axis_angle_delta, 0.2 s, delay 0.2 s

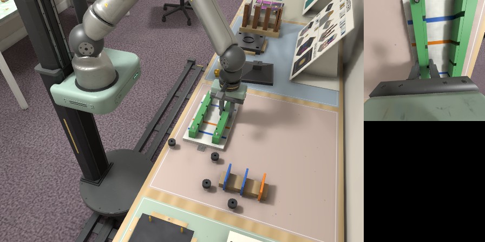R 545 5 37, 0 0 -100, -100 3 0, 23. Camera 661 -758 754, -25 66 -71, 94 33 -2

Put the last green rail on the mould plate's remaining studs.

rotation: -0.43 -0.63 -0.65 0.1; gripper: 4.2
